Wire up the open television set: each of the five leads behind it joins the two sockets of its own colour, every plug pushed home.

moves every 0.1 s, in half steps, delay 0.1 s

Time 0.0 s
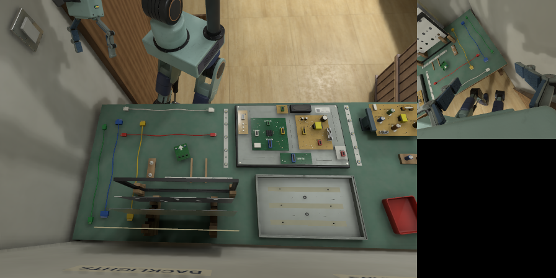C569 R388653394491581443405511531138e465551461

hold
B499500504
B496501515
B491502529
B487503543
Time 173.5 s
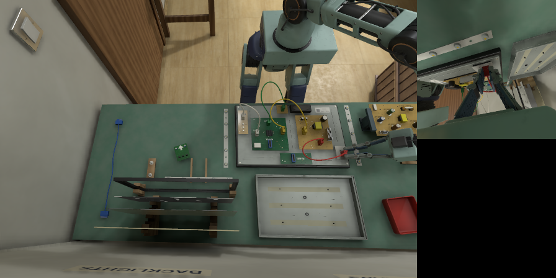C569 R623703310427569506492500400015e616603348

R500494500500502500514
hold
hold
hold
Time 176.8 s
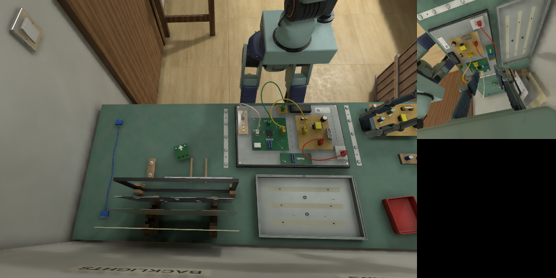C569 R604648316450587498495496400044e583555377

R436502511
R458504506503502500500
R476504503
R485502503502502501500
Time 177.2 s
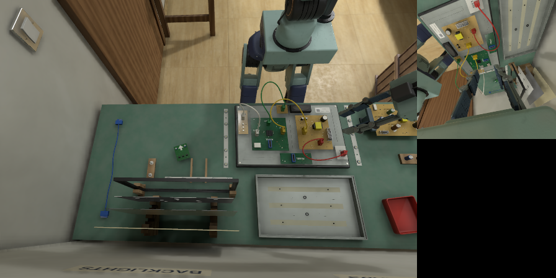C569 R593649318450587501494497400044e579552381

hold
hold
hold
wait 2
B500499500
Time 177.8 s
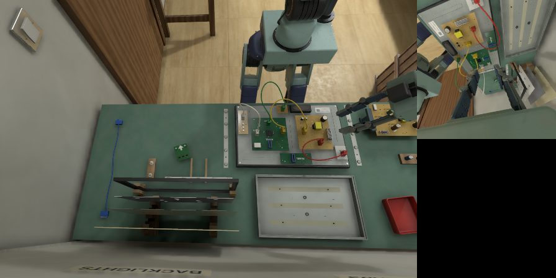C569 R593649318450586501493498400044e579552381

B501496500
B502492500
B502487500
B503483500
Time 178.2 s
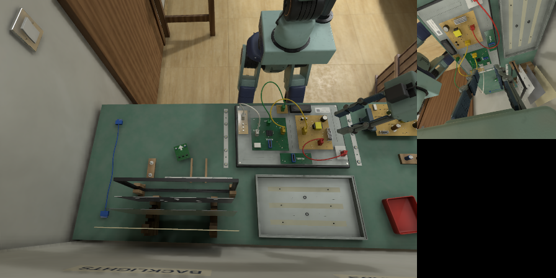C569 R590649317449586501493498400044e576552380

B504480500
B505476500
B506473500
B506470499
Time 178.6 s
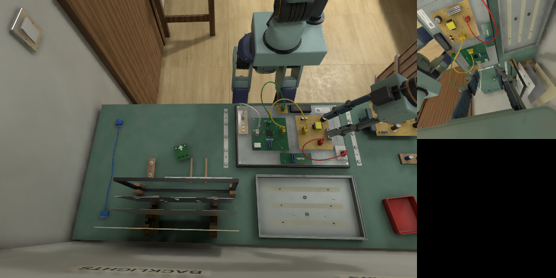C569 R580649315449586501493497400044e566552378

B506467499
B507465500
B508464500
B508464500
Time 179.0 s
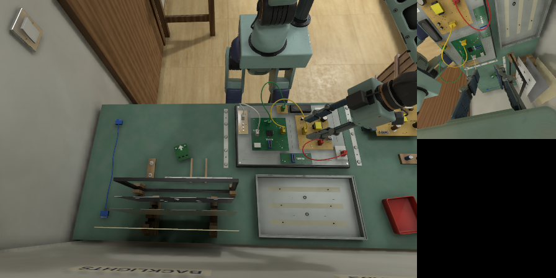C569 R564649313450586501493497400044e551552376

B507462500
B507462500
B507462499
B508463499
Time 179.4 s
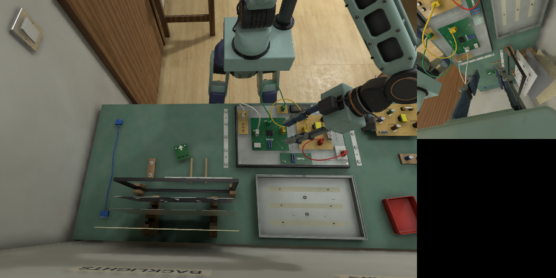C569 R548649310450586501493497400044e535552373

B508464500
B507466500
B506467500
B506470500
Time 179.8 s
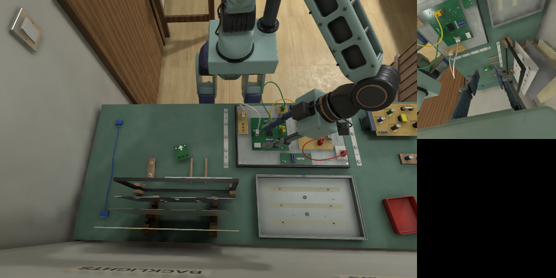C569 R532649307450586501493498400044e519552370

B506473500
B505476500
B504480500
B503483500
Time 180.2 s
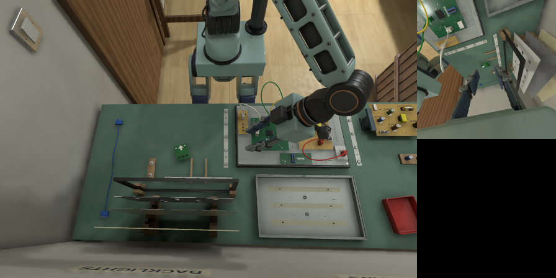C569 R522649305450586501493498400044e509552368

B502487500
B502491500
hold
hold
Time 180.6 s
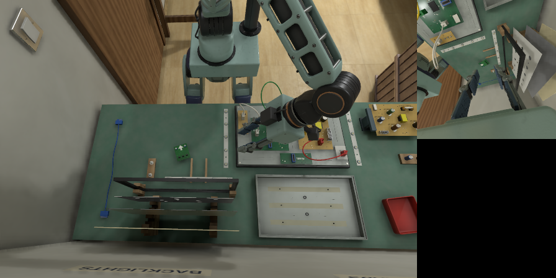C569 R518649304450586501493498400044e505552367

hold
hold
hold
R474496494492506501500
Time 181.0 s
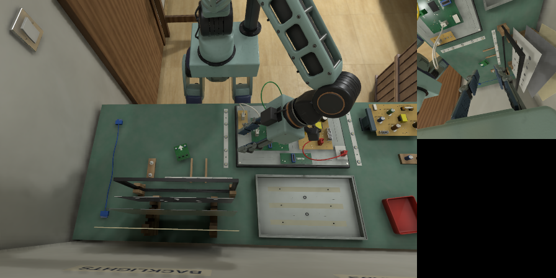C569 R518649304450586501493498400044e505552367

R446492486482514500500
R425486481474520499500
R419486479470522501500
R414486478469524500500
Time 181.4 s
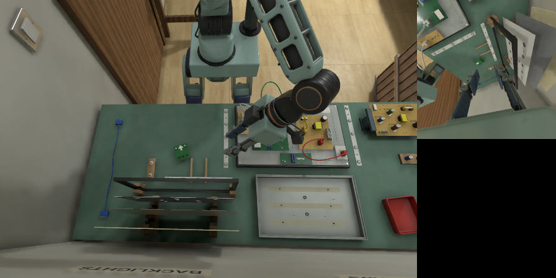C569 R504646301449586493480481404044e501549375

R410488479470526498500
R409488478470526498500
R408488475469524497500
R410490477469524497500
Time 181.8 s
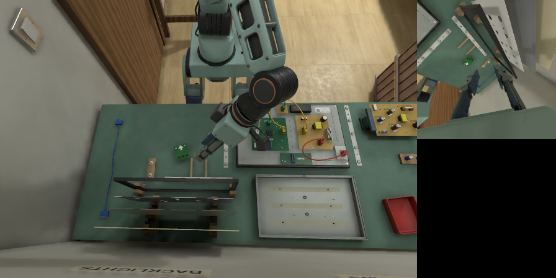C569 R484643296449584483462461416044e498546383

R406492478470526496500
R406492475470524496500
R404492474470524496500
R403494476470524496500
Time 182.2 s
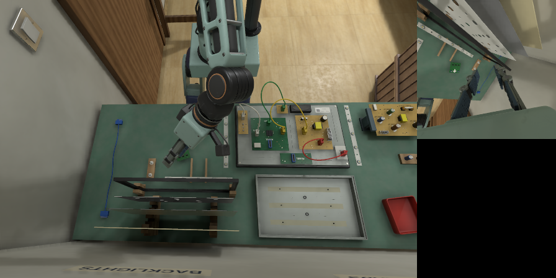C569 R463641291448582475446446435044e496545387

R404498474471522494500
R400500473468524494500
R398500475467522493500
R397502473467522493500
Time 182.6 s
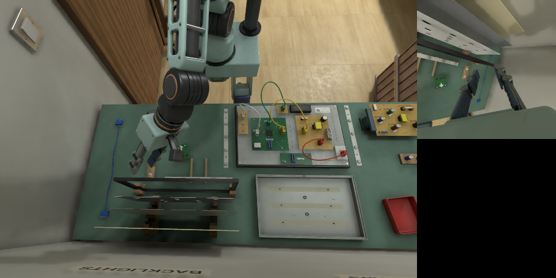C569 R441641285447578466434437459044e492546386

R395506472468520491500
R392512470468520491500
R392514470466518490500
R394520468466516490500
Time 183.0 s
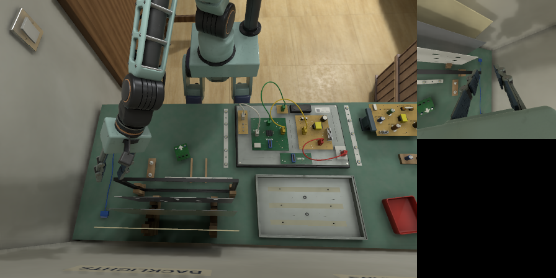C569 R418643279447572456425436485044e485548380

R398526469468514489500
R399534468468512486500
R401540466467508483500
R407550464469504481500
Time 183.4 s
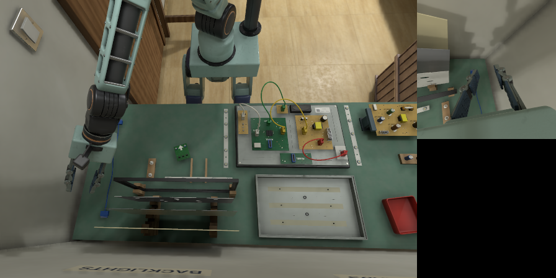C569 R397650272451566444418444506044e474554370

R416560463470502480500
R430574465472498477500
R446584465475494471500
R466590469477490468500
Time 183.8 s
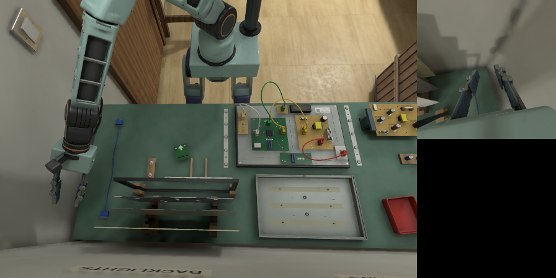C569 R382666265463562431409462514044e453568365

R483592470482486469500
R506596471486484467500
R518602476490482465500
R527598481495484469500
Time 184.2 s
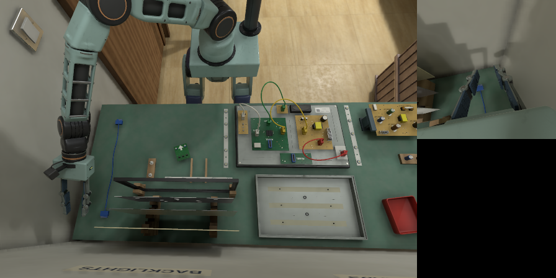C569 R381686260487561422401486506044e435586364

R527590486498486475500
R519562490497490485500
R508538496498494493500
R504518498
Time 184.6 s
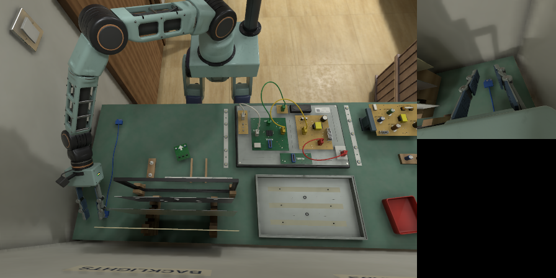C569 R385701258501561421400500498044e429599360

R503510500
R500504500
hold
hold
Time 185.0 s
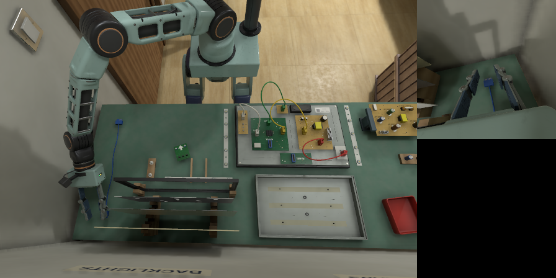C569 R386703258501561421400500498044e429600360

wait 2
R502518510500502500495
R504534517498504499500
R504542517498504499500
R505538512
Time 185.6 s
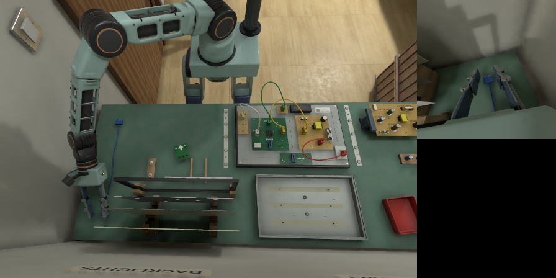C569 R386707260500561421400500500039e427603362

R504528508500502500500
R502516504
R500506500
hold
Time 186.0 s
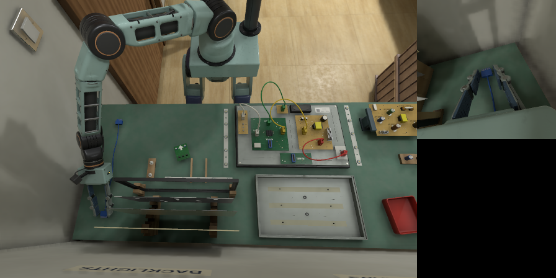C569 R387712262499560420400500501039e425605363

hold
R500502500500500500481
hold
hold
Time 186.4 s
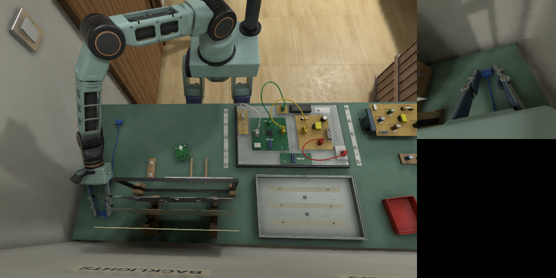C569 R386712262499560420400500501030e425605363

hold
hold
hold
hold
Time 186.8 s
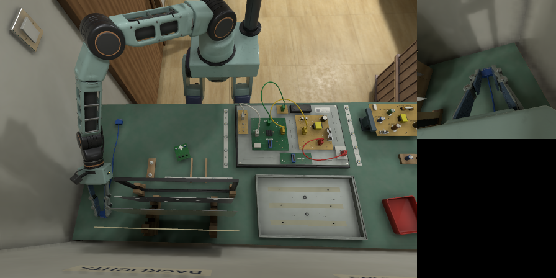C569 R386712262499560420400500501029e425605363

hold
R500484506502498501500
R501466517503496503500
R498446540508494506500
R501442561512488510500
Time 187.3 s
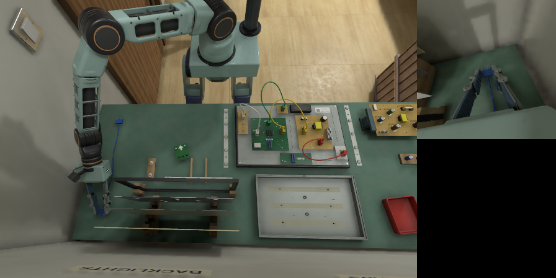C569 R387706266499563422400497499029e427598365

R509438573515484513500
R518438578518482515500
R531436578520480520500
R547440571520478520500
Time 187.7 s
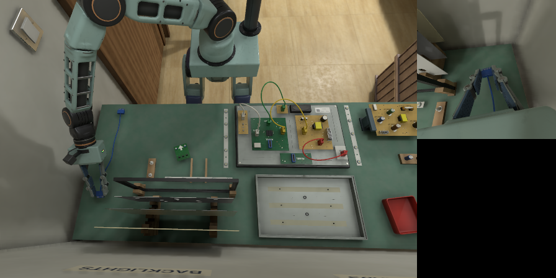C569 R390693282500572430402486485029e437579370

R565444560521478518500
R578448550521480518500
R589454541521480518500
R595460533521480518500
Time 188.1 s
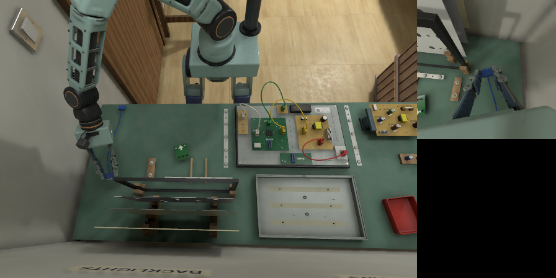C569 R406681294498581441408476469029e454562374

R600466524521480518500
R605470518520482517500
R606474511518482515500
R604478507517484514500
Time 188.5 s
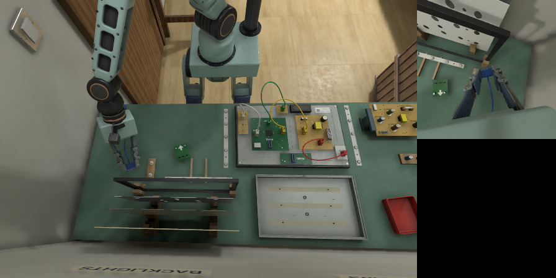C569 R428675298494588452417469454029e474552377

R605482502517484514500
R609484501517484514500
R606488498517484514500
R608490496515486513500
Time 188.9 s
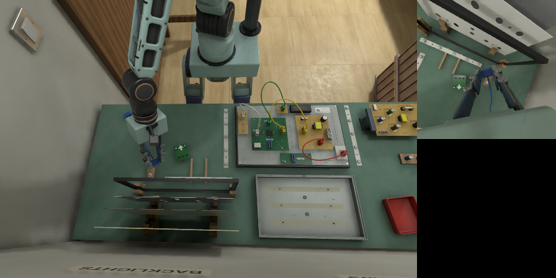C569 R450671298489592462426467441029e490547381

R610494496515486513500
R609494495515486513500
R607496494515486513500
R607498491514486512500
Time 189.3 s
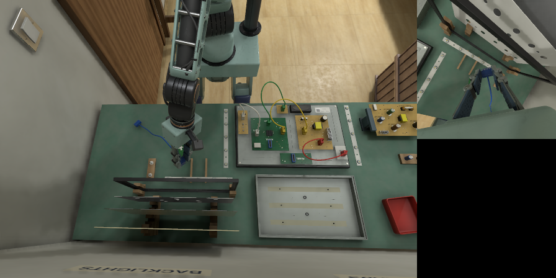C569 R474670297483594471436467430029e502546382

R610502493514486512500
R607504494515486513500
R607504494515486513500
R607506494514486512500
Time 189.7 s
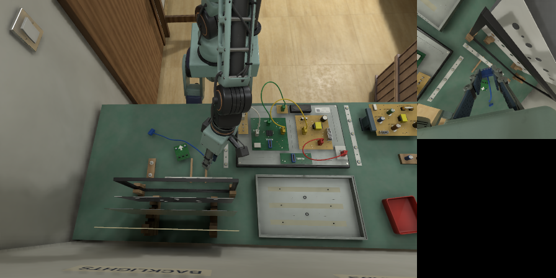C569 R497670296476595479447469421029e512549379

R609508495514486512500
R605510497515486513500
R605514497515486513500
R605516497515484513500e555534465
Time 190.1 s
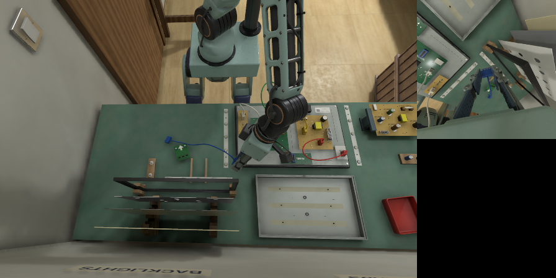C569 R520672295468594487459474413029e525554372

R602518500514484514500e555540465
R602520503514484514500e561546468
R606524508517484514500e568554469
R603528511518484515500
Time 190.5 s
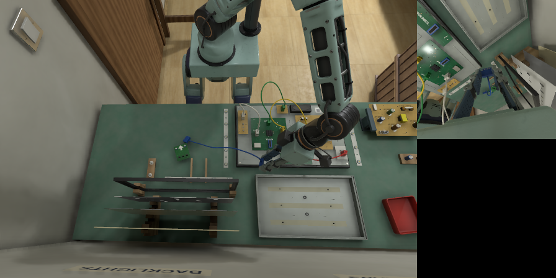C569 R543676295458591493472480406029e539564365

R599532516518482515500
R597536521520480517500
R589542531519480518500
R580546539519480518500
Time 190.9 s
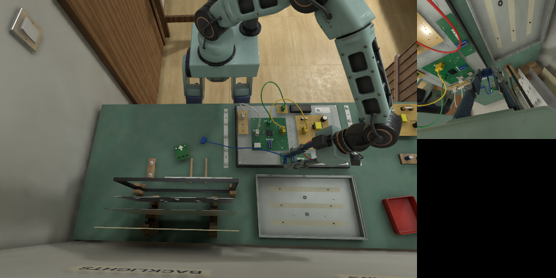C569 R564684300447585499487492401029e554580360

R558548536516484516500
R541548529512488510500
R521538515507494504500
R508526506
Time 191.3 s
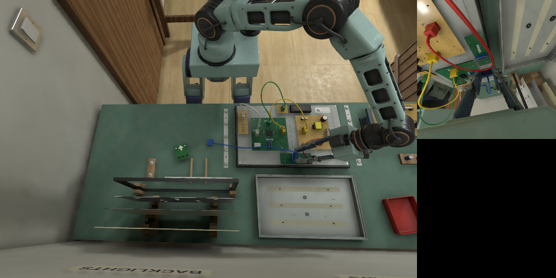C569 R574694307439580502497500400029e563593359

R502514501500500500500
R500508500
hold
hold
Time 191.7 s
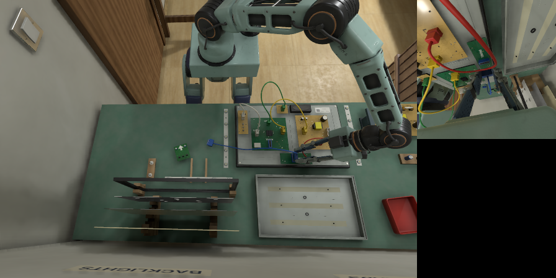C569 R574696307439579502497500400029e564595359

hold
hold
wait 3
R497496500499500489500
R494492500501500477500
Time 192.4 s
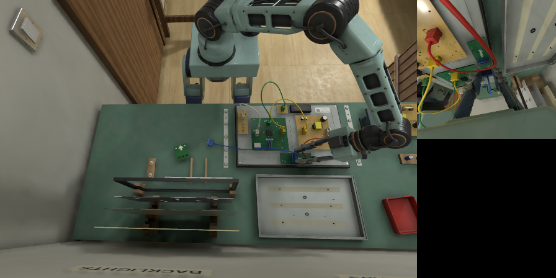C569 R574696307440580502497500400029e563592359

R493488502500500469500
R494488500500500466500
R494486500498500465500
R494484500498500465500
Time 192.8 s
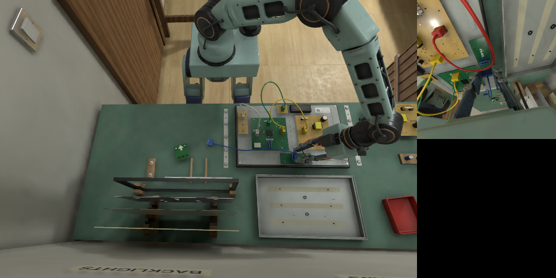C569 R573694307460592501498500400029e551577360

R496488499499500473500
R496492499500500482500
R499496502501500490500
R500498500
